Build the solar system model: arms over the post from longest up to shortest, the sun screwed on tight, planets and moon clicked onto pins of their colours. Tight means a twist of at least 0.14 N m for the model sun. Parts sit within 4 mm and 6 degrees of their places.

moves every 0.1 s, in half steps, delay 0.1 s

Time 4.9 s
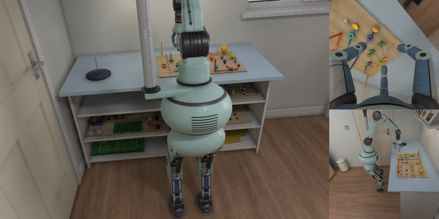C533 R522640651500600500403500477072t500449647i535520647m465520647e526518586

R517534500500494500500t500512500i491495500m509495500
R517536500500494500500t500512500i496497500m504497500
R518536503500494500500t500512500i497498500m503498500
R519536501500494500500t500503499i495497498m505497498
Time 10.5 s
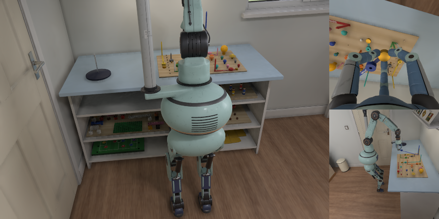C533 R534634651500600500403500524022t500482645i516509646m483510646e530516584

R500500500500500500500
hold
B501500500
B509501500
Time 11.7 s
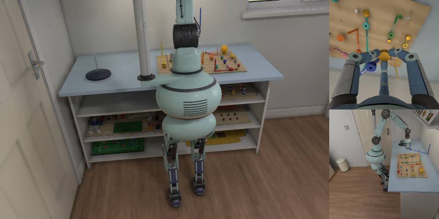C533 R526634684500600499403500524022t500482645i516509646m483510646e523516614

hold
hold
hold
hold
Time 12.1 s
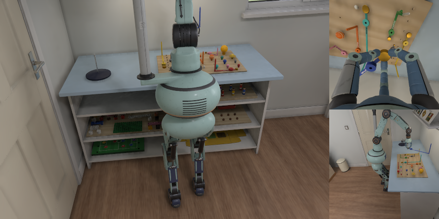C533 R526634685500600500403500524022t500482645i516509646m483510646e523516618

hold
hold
hold
R482498497
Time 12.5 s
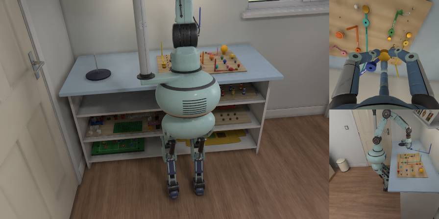C533 R526634685500600500403500524022t500482645i516509646m483510646e523516618

R462500495500502500500
R434500489500506500500
R415500485500508500500
R401498483500508500500
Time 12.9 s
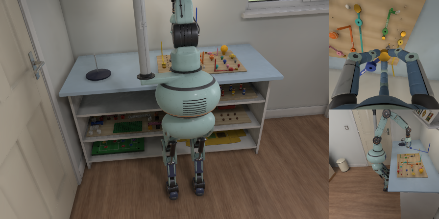C533 R513634683500600500404500528022t500482645i516509646m483510646e518515617

R396498484500510500500
R394498483502512501500
R394500483502512501500
R394500483499512502500
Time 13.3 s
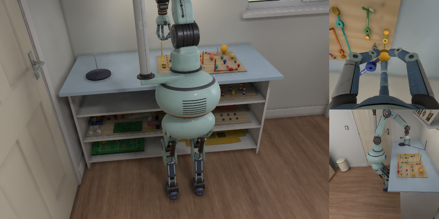C533 R490634679501600500407501536022t500482645i516509646m483510646e511516615

R396500484499514502500
R396500484500514500500
R395498485502514501500
R394498483500514503500
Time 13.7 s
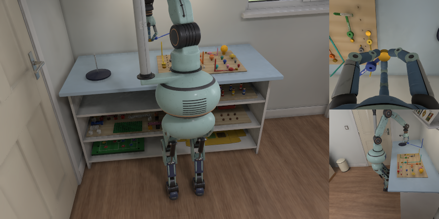C533 R470634676501600500410501544022t500482645i516510646m483510646e504517616

R397500482499516502500
R394500483499516502500
R393500484502514501500
R393500484502514501500
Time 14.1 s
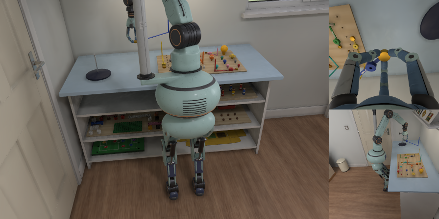C533 R447634672500600500416501554022t500482645i516510646m483510646e494521617

R392500481499516502500
R392500481499514502500
R394500483502512501500
R396500484502512501500
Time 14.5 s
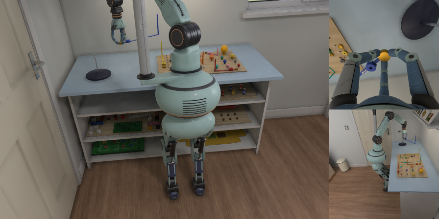C533 R423634668501600500422501563022t500482645i516510646m483510646e482528618

R396498484499512502500
R394500483499512502500
R396500484502510501500
R403500484502508501500
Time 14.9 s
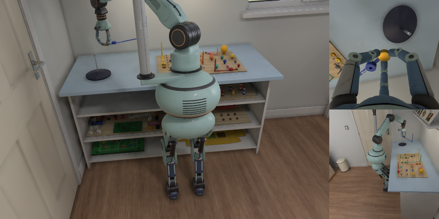C533 R400634665500600500428501570022t500482645i516510646m483510646e468538619

R416500486502506501500
R443504491500504500500t500528483i465481472m536480471
R466508495
R485506497
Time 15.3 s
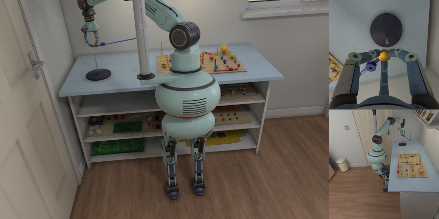C533 R384635662501600500432501573022t500482645i516510646m483510646e457550618

R496502499500500503500
hold
hold
R486506492
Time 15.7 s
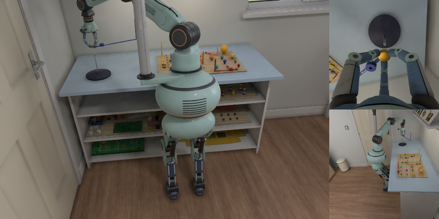C533 R383635662500600500432500573022t500482645i516510646m483510646e456552618

R470516483
R459526475
R454530474
R459530475
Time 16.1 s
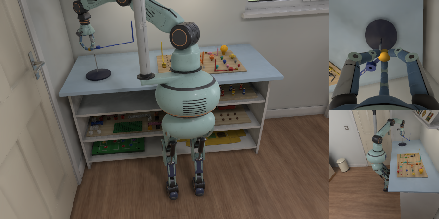C533 R376639658500600500432500573022t500482645i516510646m483510646e452556617

R470528480
R483526490
R494524498
R499520502
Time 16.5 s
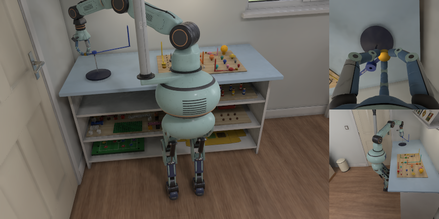C533 R371645654500600500432500573022t500482645i516510646m483510646e447565615

R500516500
R501510498
hold
hold
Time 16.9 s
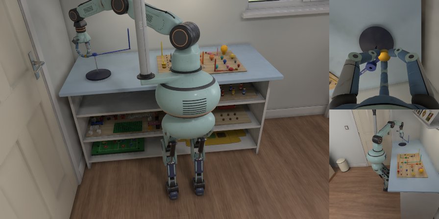C533 R371648654500600500432500573022t500482645i516510646m483510645e446566615

hold
R502514501
R499532502
R499556502
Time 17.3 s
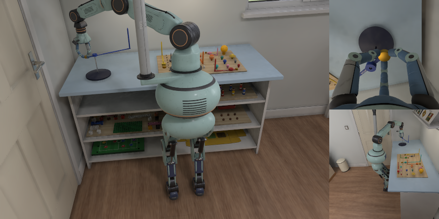C533 R371651654499600500432500573022t500482645i516510646m483510645e446566616

R502572501
R502580501
R502578501
R502572501
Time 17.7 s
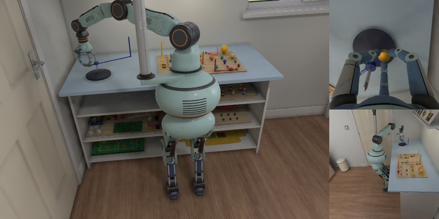C533 R371666654500600500432500573022t500482645i516510646m483510645e444574617

R500560500
R499540502
R500524503t500521488i472485481m529484480
R502512501t500508497i490494495m511494495
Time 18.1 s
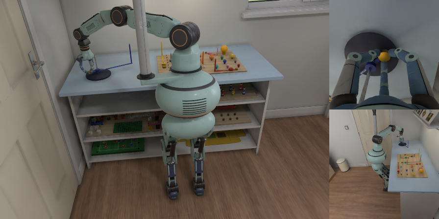C533 R370677654500600500432500573022t500482645i516510646m483510645e443582617

Rt500499500i501500500m499501500
Rt500497500i502501500m498502500
Rt500495500i504502500m496502500
Rt500494500i505503500m495503500
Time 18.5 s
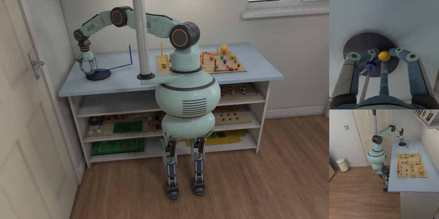C533 R371678655500600500432500573028t500479646i519511646m481512646e442582618

Ri506503500
Ri503502500
hold
hold
R500482500t500499500
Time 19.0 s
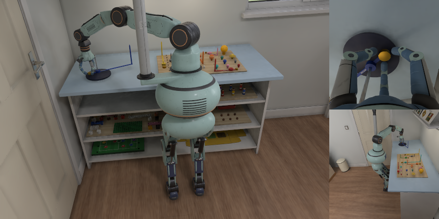C533 R371678655500600500432500573039t500473646i524514646m476514646e442582618

R500458500
R500426500
R501402498
R508390499
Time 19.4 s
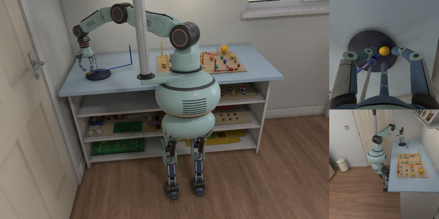C533 R371669655500600500432500573039t500473646i524514646m476514646e444576617

R517396500
R532416501498502499500
R549440504
R580456506501504498500
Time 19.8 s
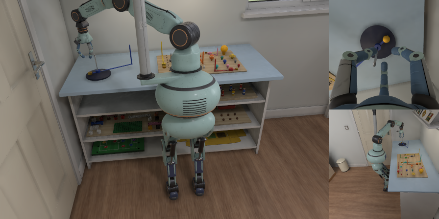C533 R374648655499600500432500573040t500473646i524514646m476514646e449561616

R607464509501504498500
R623474508498506499500
R626482507498506499500
R629490507498506499500
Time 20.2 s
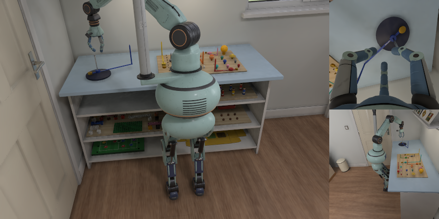C533 R396640656499600500434499575040t500473646i524514646m476514646e464540616

R633496507498508499500
R630504508500508497500
R627510508500508497500
R629516507500510497500
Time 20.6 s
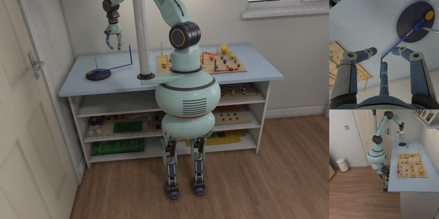C533 R424638658499600500438499579040t500473646i524514646m476514646e481525614

R630522508501510498500
R627526508500508500500
R627528508498508499500
R625530509500508497500
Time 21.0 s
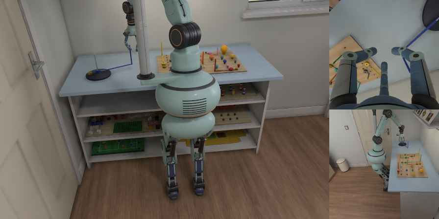C533 R452643660499600500444499583040t500473646i524514646m476514646e495519614

R625530509500510497500
R626530507501510498500
R626530507501508498500
R627530508500508497500
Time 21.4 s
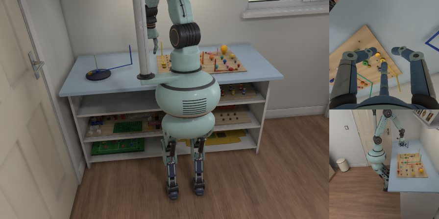C533 R480649661499600500450500587040t500473646i524514646m476514646e505517615

R625528509500508497500
R626530510501508498500
R628530511501508498500
R629530510500508497500
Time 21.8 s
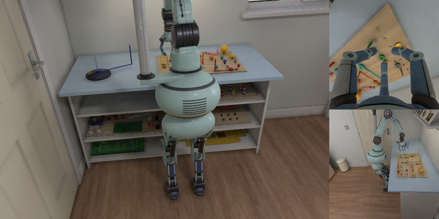C533 R511657663499600500456499590040t500473646i524514646m476514646e518518621

R629530510500506497500
R623530510501506498500
R616528510
R597524509500504497500
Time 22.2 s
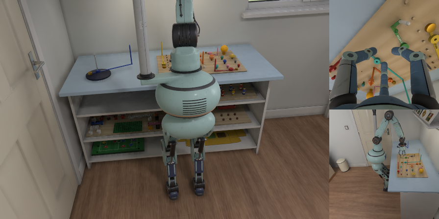C533 R535662665499600500460500592040t500473646i524514646m476514646e527521626

R571522507
R541522505
R518524503
R504516501
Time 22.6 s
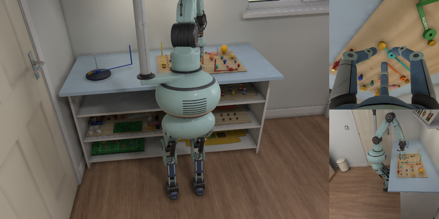C533 R551667666500600500461500592040t500473646i524514646m476514646e536526631

hold
hold
R500500500
R500502500
R501514498
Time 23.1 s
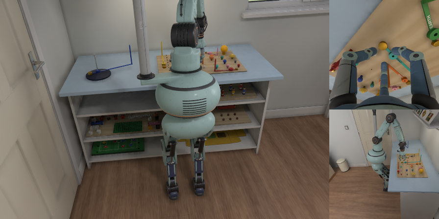C533 R552669666500600500461500592040t500473646i524514646m476514646e537527632

R502530494
R502542494
R502548497
R501542498
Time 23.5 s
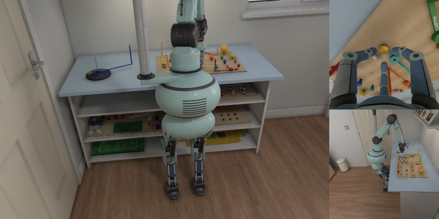C533 R552675665500600500461500592040t500473646i524514646m476514646e538531636

R500528500
R500514500
R500504500
hold
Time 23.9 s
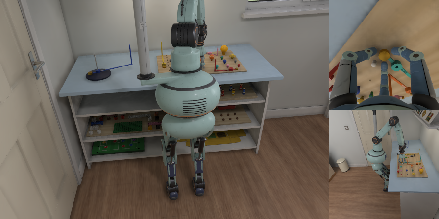C533 R552682665500600500461500592040t500473646i524514646m476514646e540536640

Rt500503500i496497500m503498500
hold
Rt500503500
Rt500503500i496498500m503498500
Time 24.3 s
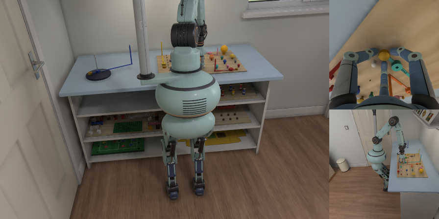C533 R552682665500600500461500592034t500475646i521512646m478513646e540536640

Rt500503500i496498500m503498500
Rt500503500i496498500
Rt500503501i496498500m503498501
Rt500503501i496498500m503498501
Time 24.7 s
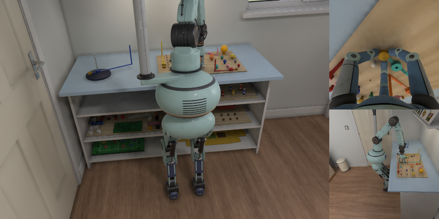C533 R552682665500600500461500592026t500479646i517510647m481511646e540536640

Rt500499500i500499500m504498500
Rt500510495i486492492m514492492
Rt500522488i473484481m527485482
Rt500524486i470484478m528484479
Rt500521489i474486482m525486483
hold
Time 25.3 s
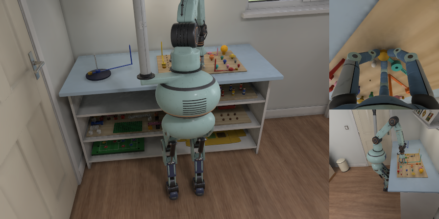C533 R552682665500600500461500592021t500481645i515508646m484510646e540536640

hold
R500486500m525485483
R500472500i473485481m525485482
R496464499
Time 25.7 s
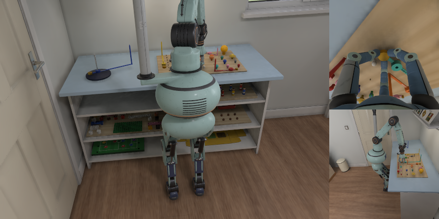C533 R552680665500600500461500592021t500481645i515508646m484510646e540535640

R488464499t500522488i472485480m526484481
R471466499500502500500t500524486i469483476m530482477
R454468499500506500500t500527484i466481473m533480474
R430464498500508500500t500528483i465481471m534480472
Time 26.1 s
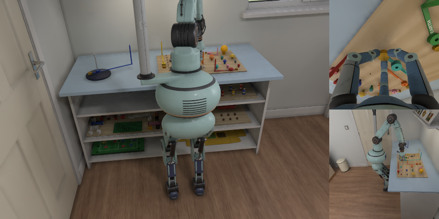C533 R548672665500600500463500593020t500481645i515508646m484510646e536529635

R412458498502510501500
R407456499500510503500
R405456498499512502500
R405454498500514500500
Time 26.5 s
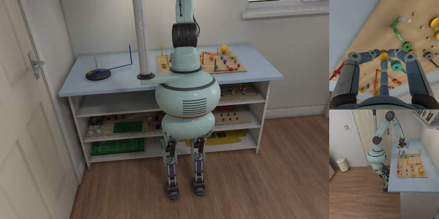C533 R529663664500600500470500595020t500482645i515508646m484510646e526523628

R402454498500514500500
R405456498499514502500
R405456498500516503500
R404454500500518503500
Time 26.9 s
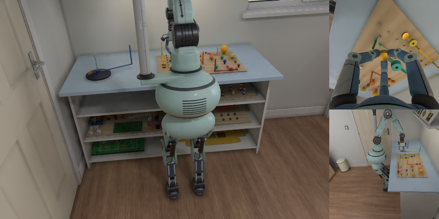C533 R506652664501600500482500598020t500482645i515508646m484510646e515516617

R402454498499518502500
R402458498499518502500
R402462498499518502500
R401466500500518503500
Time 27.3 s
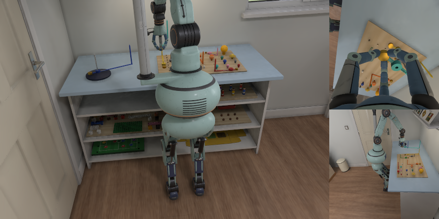C533 R487644663501600500494500600020t500482645i515508646m484510646e510514613

R401470500500518503500
R412476498499516502500
R424482499500514500500
R417484499500516500500
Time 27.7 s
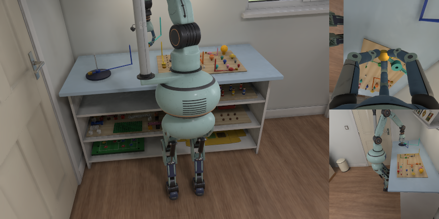C533 R467638663501600500506500600020t500482645i515508646m484510646e504515611

R408484497500516503500
R400486499500518503500
R397490499500518500500
R395496498500516500500
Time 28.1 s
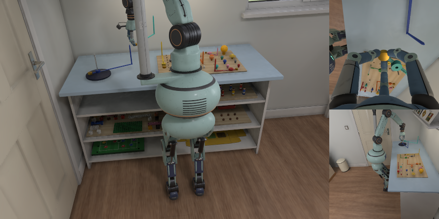C533 R447635662500600500520500598020t500482645i515508646m484510646e495518612

R395498498500516503500
R394498497500516503500
R396498496500516500500
R395500498500514500500t500527484m534479471
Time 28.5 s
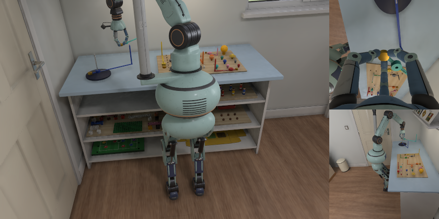C533 R423634662500600500531500595020t500482645i515508646m484510646e483525615

R397500499500512503500
R395500498500512503500
R395500498502512501500
R404500497502510501500
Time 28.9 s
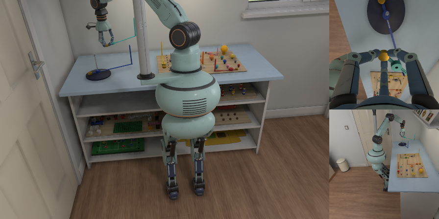C533 R401634661500600500541500591020t500482645i515508646m484509646e469536617

R420500499502508501500
R444504499
R466508500499502502500
R486506499
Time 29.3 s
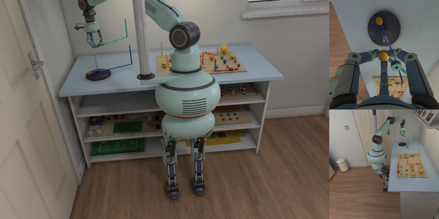C533 R385635661500600500545500589020t500482645i515508646m484509646e458548618

hold
hold
hold
R487506491503500500500
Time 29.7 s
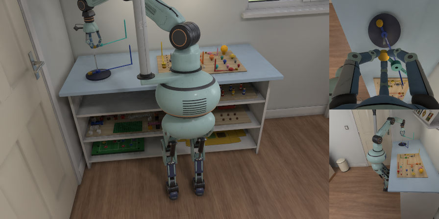C533 R384636661500600500545501589020t500482645i515508646m484509646e456550618

R475516480
R465524470501500498500
R460528466502500497500
R463530469
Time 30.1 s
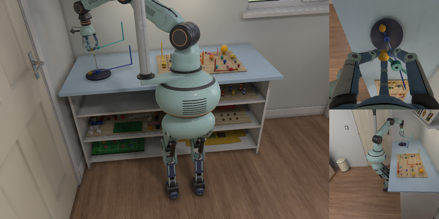C533 R377640655501600501545499589020t500482645i515508646m484509646e451556615

R473530476
R485526487
R495522496
R500518500
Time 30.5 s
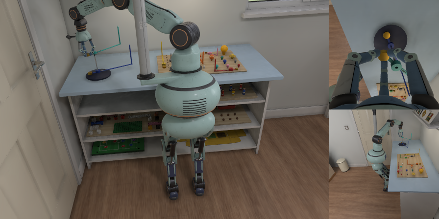C533 R373646652502600502545498589020t500482645i515508646m484509646e448560614

R500516500
R500510500
hold
hold
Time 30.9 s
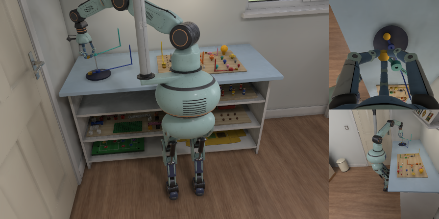C533 R373649652501600501545498589020t500482645i515508646m484509646e448561614

hold
R500512500
R500528500
R500548500
R500562500
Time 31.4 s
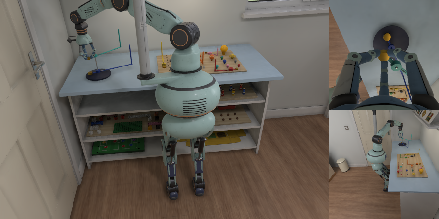C533 R373653652501600501545498589020t500482645i514508646m484509646e447564615

R500572500
R500572500
R500562500
R500548500
